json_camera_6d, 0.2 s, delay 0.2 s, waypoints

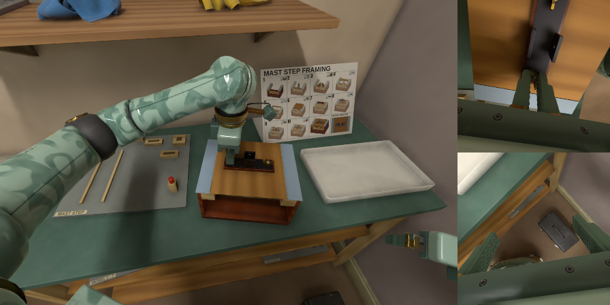R 413 207 425, 14 34 93, 94 25 -23, 110. L 5 12 524, 0 69 72, -11 72 -69, 11. Base. Head 20 46. Camera 552, 0 -69 -72
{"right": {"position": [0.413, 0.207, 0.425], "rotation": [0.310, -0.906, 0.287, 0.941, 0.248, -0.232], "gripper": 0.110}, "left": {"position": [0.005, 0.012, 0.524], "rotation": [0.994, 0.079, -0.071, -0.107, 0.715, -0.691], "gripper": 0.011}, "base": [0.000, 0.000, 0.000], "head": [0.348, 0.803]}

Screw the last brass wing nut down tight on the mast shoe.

{"right": {"position": [0.413, 0.207, 0.425], "rotation": [0.313, -0.903, 0.294, 0.940, 0.249, -0.234], "gripper": 0.110}, "left": {"position": [0.005, 0.012, 0.523], "rotation": [0.823, 0.409, -0.395, -0.569, 0.585, -0.578], "gripper": 0.000}, "base": [0.000, 0.000, 0.000], "head": [0.342, 0.803]}
